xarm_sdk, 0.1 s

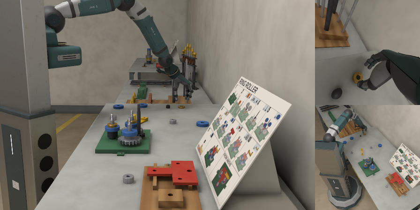R 672 -254 55, 0 0 -100, 91 -41 0, 51, tips 15 14 124, 24 80 126, 7 79 126. Base. Camera -822 -1212 437, 78 58 -23, 60 -80 1
arm.set_servo_cartesian([672.2, -254.3, 54.8, -179.9, -0.1, 66.0])
arm.set_gripper_position(449)
arm.move_thumb(14.6, 13.8, 124.4)
arm.move_index(24.1, 79.6, 125.7)
arm.move_middle(6.8, 79.4, 125.5)
base.move(0.0, 0.0, 0.0)

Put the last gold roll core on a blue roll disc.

arm.set_servo_cartesian([671.8, -255.3, 33.8, -179.9, -0.2, 66.1])
arm.set_gripper_position(451)
arm.move_thumb(14.7, 13.9, 124.4)
arm.move_index(23.3, 80.3, 125.7)
arm.move_middle(6.9, 80.0, 125.5)
base.move(0.1, 0.0, 0.0)
